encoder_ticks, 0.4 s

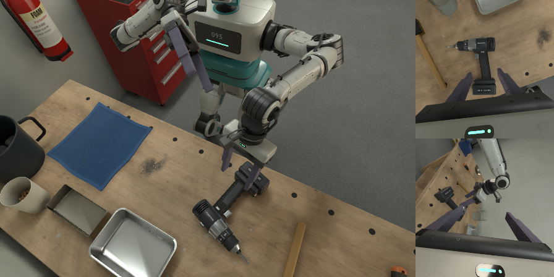R joints 99 10 -53 96 -119 70 149, 505 149 358, 60 73 -32, 48 -1 87, 128. L joints -53 146 57 58 120 -84 4, 619 315 155, 25 -6 -97, -23 -97 0, 75. Torso joints 254. Camera 883 420 804, -44 -31 -84, -49 87 -7
3174,2158,1449,3143,698,2840,3741,128,1448,3708,2702,2705,3408,1094,2088,75,254

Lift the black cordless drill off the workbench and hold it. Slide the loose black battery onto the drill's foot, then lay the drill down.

3174,2158,1449,3143,698,2840,3741,128,1446,3708,2701,2704,3408,1096,2088,75,254
